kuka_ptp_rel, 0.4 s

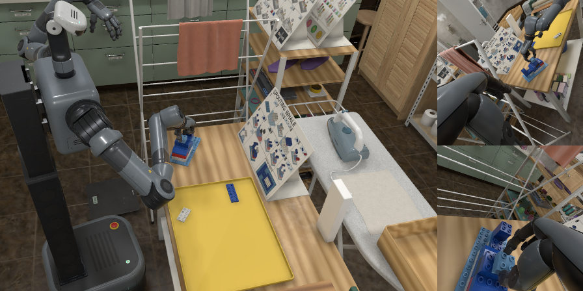R joints 28 48 -56 129 26 -68 43, 468 -36 911, 0 1 -100, 83 56 1, 14, tips 16 25 123, 25 66 124, 6 45 63, -14 43 57. L joints -28 63 78 131 125 -106 -20, 279 410 1205, 0 0 -100, -66 75 0, 96, tips 17 13 122, 29 -106 123, 6 -107 125, -18 -107 121. Torso joints 686. Base. Camera -72 -1281 2129, 37 63 -68, 89 -44 7

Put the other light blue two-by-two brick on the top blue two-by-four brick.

R: PTP_REL {A1 -0.49, A2 -0.40, A3 -0.55, A4 -0.98, A5 -0.84, A6 0.89, A7 -0.15}
R: GRIP(0.5)
L: PTP_REL {A1 0.01, A2 0.15, A3 -0.20, A4 -0.10, A5 -0.10, A6 0.12, A7 -0.02}
